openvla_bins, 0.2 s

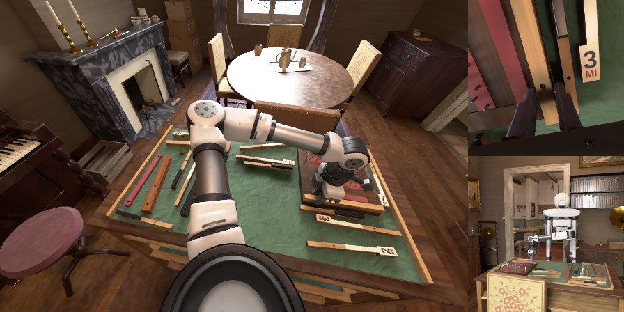R 287 143 584, 0 67 74, -18 73 -66, 23. Base. Head -1 47. Camera 581, 0 -68 -74

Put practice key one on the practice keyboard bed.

127 120 122 128 128 128 44 128 128 128 128 128
